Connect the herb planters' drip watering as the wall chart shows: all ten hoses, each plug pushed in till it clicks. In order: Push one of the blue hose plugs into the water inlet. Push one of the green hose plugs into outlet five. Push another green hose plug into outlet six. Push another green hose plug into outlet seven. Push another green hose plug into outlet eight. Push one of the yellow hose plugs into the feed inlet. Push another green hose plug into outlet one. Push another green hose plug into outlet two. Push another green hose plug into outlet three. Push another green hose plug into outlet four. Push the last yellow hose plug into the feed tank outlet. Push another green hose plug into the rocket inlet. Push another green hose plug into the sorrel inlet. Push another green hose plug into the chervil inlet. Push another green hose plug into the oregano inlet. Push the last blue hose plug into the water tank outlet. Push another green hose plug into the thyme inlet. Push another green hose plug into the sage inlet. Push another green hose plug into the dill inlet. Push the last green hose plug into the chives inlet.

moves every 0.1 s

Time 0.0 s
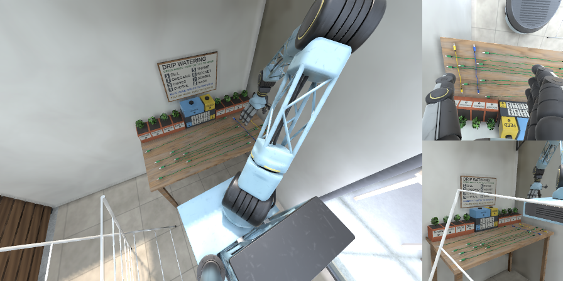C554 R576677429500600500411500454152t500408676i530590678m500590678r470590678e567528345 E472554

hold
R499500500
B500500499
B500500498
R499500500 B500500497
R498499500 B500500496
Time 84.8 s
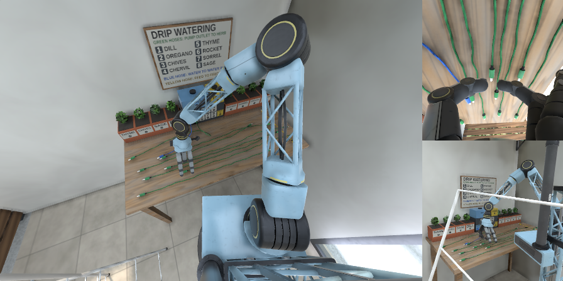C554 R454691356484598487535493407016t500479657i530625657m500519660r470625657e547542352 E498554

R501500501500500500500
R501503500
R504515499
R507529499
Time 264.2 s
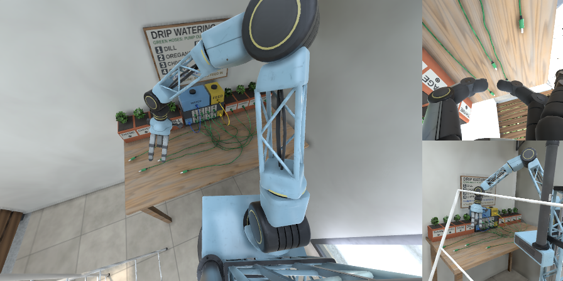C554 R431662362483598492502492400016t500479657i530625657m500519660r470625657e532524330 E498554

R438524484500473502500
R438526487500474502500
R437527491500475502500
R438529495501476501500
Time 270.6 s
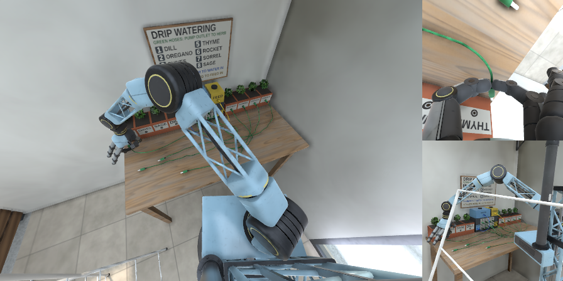C554 R373690370485599503425490434000t500485657i530614665m500508660r470614665e474557334 E498554

R494502510499528499500
R493503513499527500500
R493505517500519500500
R492505520500509500500
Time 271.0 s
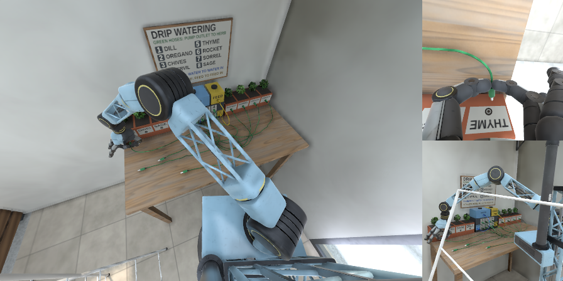C554 R370692376487599506408490462000t500485657i530614665m500508660r470614666e468560330 E498554

R494504515
R497502508
Ri500499501r500498501
R500499499i500496503r500496502
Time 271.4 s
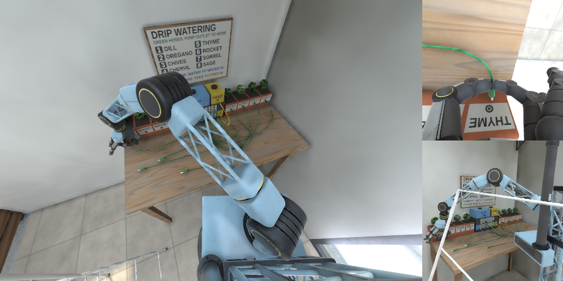C554 R369692379487599506408490462000t500485657i530613666m500508660r470613666e467564332 E498554

Ri500495504r500495503
R500499501501501501500i500495503r500496503
R500497503502501501500i500496502r500497502
R500497504503501501500
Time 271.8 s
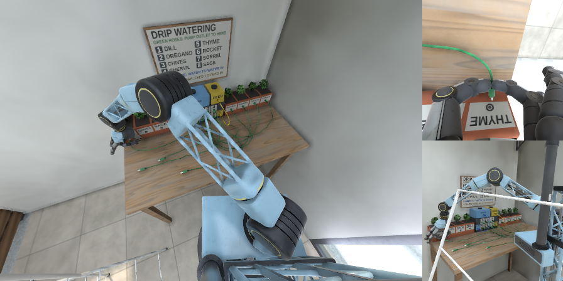C554 R369692380486599508408490463000t500485657i530607670m500508660r470608669e467563331 E498554

R499497504503501501500
R499497505503502501500
R499496505503502501500
R500497505503501501500i500499501m500495498r500499501
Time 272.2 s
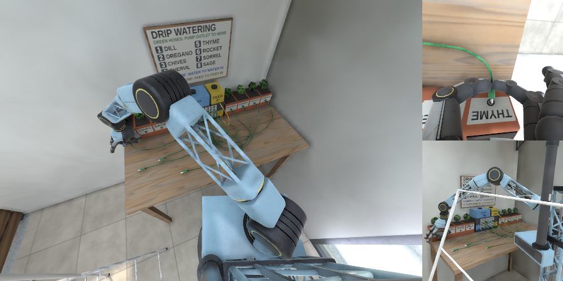C554 R368691382485598512407490465000t500486657i530607670m500508660r470607670e467562329 E498554

R499498505502501501500t500503499i500497502m500494497r500496502
R499500506t500504499i500494504r500493504
R498500505t500504498i500492504m500493496r500493504
R498499505500499500500i500493504r500493504
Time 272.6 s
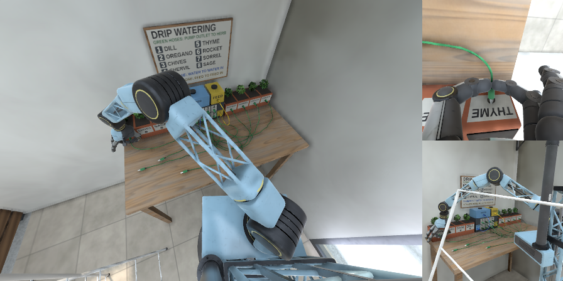C554 R367691384485598513407490465000t500486658i530600674m500508660r470601673e466562329 E498554

R497497506500497500500t500505497i500494503m500492495r500494503
R497496506500495500500t500506497m500491495
R496496507500494500500t500507496m500490494
R496495508499494500500m500489494
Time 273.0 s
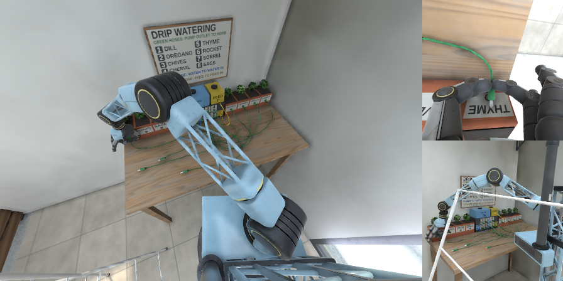C554 R366690385484598512409490459000t500486658i530596676m500508660r470596676e467563331 E498554

R497496508499495500500t500508496i500501499m500488493r500501499
R498497507499496500500t500508495i500502499m500487492r500502499
R499498506m500486491
R499500507t500509495i500501500r500501500
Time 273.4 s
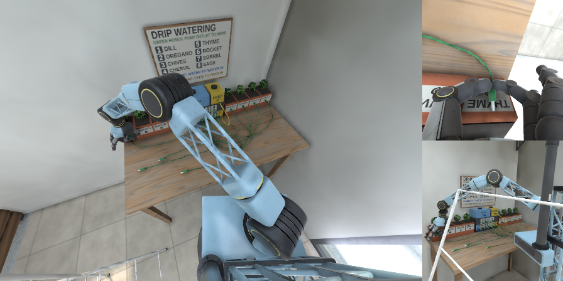C554 R365689388484598510411490455000t500487657i530598675m500506659r470598675e467565333 E498554

R499500507i500499501r500499501
R499500505t500508496i500498501m500488493r500498501
Rt500508496i500497501m500487492r500497501
hold
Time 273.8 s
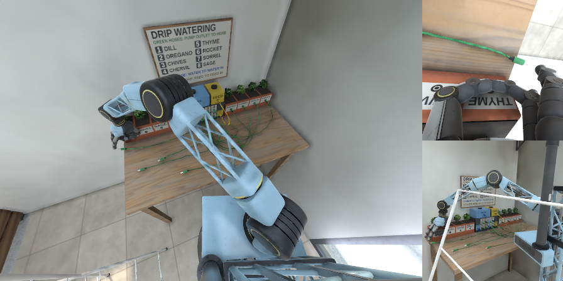C554 R365689389484598510411490455000t500488657i530595676m500505659r470595676e467567334 E498554

Rt500508496
hold
hold
Rt500504498i500492503m500493496r500492503
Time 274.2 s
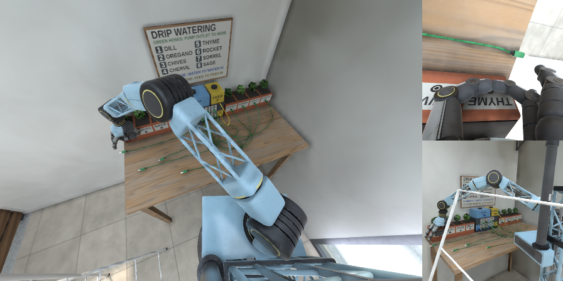C554 R365689389484598510411490455000t500488657i530595676m500505659r470594676e467567334 E498554

Rt500499500i500491504m500499500r500491504
R502500496i500501499m500501500r500501499
R504500491t500499500i500512495r500512495
R505499487i500516492r500517492
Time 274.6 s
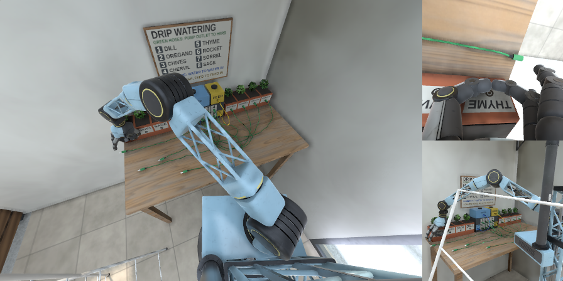C554 R366689387484598510411490455000t500486657i530596675m500507660r470596675e468566334 E498554

R505499487i500514493r500514493
R506501487498502499500t500502499i500510494m500497498r500510494
R506503488497505498500t500505497i500505497m500491495r500505497
R506503489496506498500t500508495i500498501m500487491r500498501
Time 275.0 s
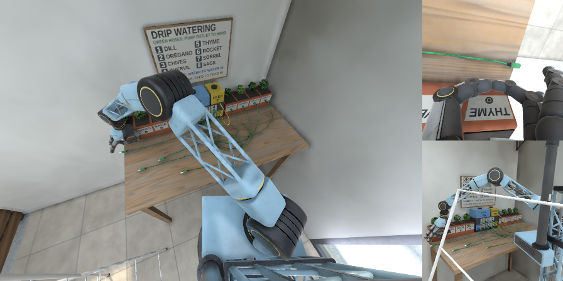C554 R368690382485599509409490459000t500487657i530608669m500506659r470608669e468563332 E498554

R506503490496505498500t500504497i500492505m500493495r500492505
R504501494497503499500t500500499i500492505m500499500r500492505
Rt500498501i500492504m500502501r500491504
R500500499i500500499r500500499
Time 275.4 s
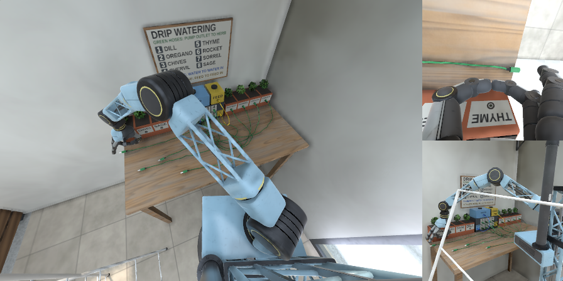C554 R369691380487599506408490463000t500486657i530599674m500507659r470598675e468562332 E498554

Ri500506497r500506497
Rt500501499i500510495m500497498r500511495
Rt500505497i500507497m500492495r500507497
R498495498500497500500t500504498i500504497m500494496r500504498
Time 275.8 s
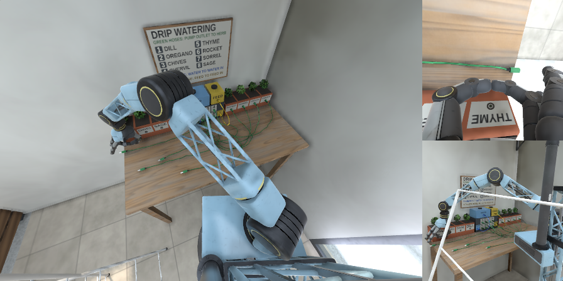C554 R369691379487599506408490463000t500487656i530608670m500506658r470608670e468563332 E498554

R494487493501492500500t500498500i500508494m500503500r500508494
R491484490502484500500t500492501i500514490m500513502r500512491
R491488490502476500500t500490501i500514490m500515502r500513490
R493495493502471501500t500492501i500510492r500510492
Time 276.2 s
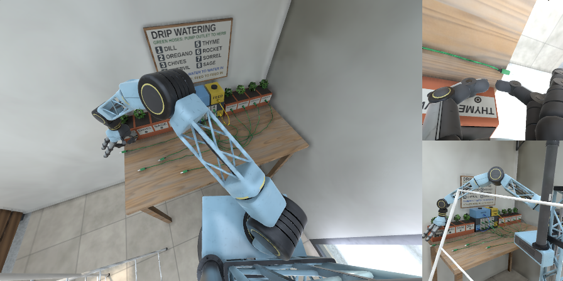C554 R366686376486599504421491440015t500480657i530622659m500518660r470621661e469561332 E498554

R493498494502469501500t500496501m500505501r500506495
R493499492502469501500t500499501
R493501492501469501500i500503497m500499500
R495503493501469502500t500501500
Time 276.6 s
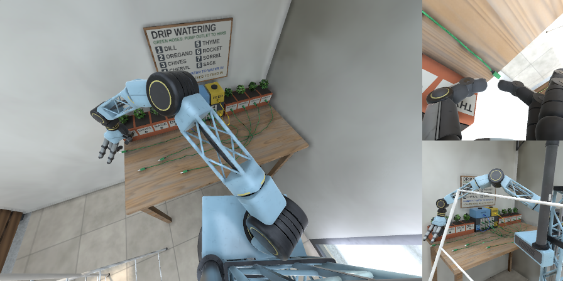C554 R363686373484599499455492411019t500477658i530622659m500520660r470625657e472565337 E498554

R495504494501470503500t500501500
R494504494501470503500
R493505494501469502500
R492508494501473502500t500501500m500499500
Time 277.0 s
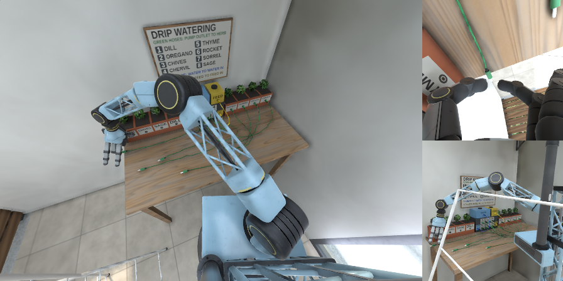C554 R360688370482598493498493400018t500478658i530622659m500520660r470625657e474570344 E498554

R490511492500480502500
R491511493500488501500
R495506496
R499500499500499500500
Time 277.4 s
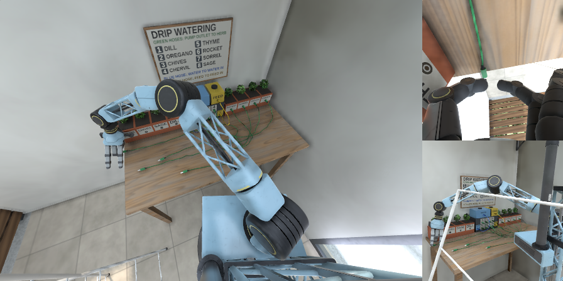C554 R357691368482598491513493401017t500479658i530622659m500519660r470625657e472576346 E498554

R501499500
hold
R501502501t500496500m500504500
R503504503t500494500m500506500
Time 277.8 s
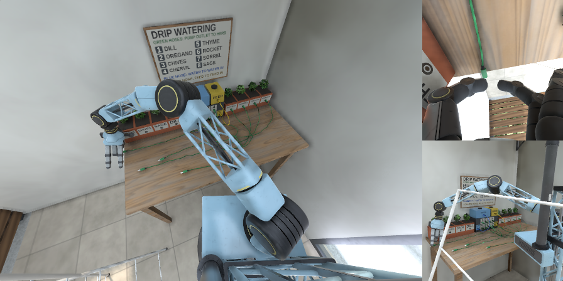C554 R358692368482598491513493401020t500477658i530622659m500520660r470625657e472577346 E498554

R504507505t500495500
R504509505
R504509504
R503510504
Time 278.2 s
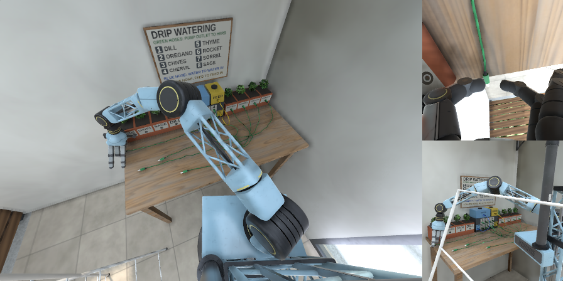C554 R359696370483598490513493401027t500474658i530622659m500525660r470625657e473578347 E498554

R503511503
R502511502
R502511501
R501511501
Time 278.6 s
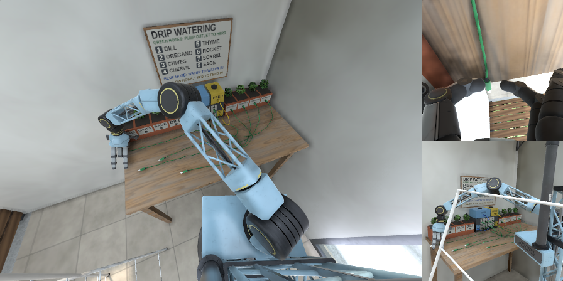C554 R360700371483598490513493401028t500474658i530622659m500525660r470625657e472581348 E498554

R500511501
R500510500
R500507500
hold
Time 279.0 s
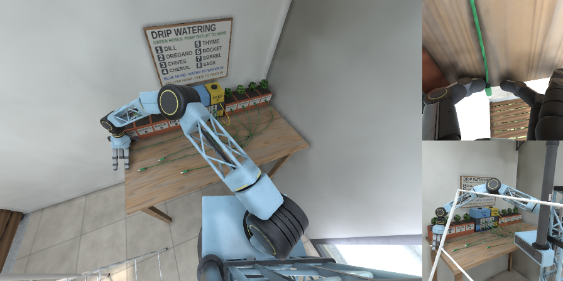C554 R360703371482598491513493401027t500474657i530622659m500525660r470625657e471582349 E498554

Rt500499501
hold
Rt500504501i500502498m500497500
R501502500499500500500m500495500
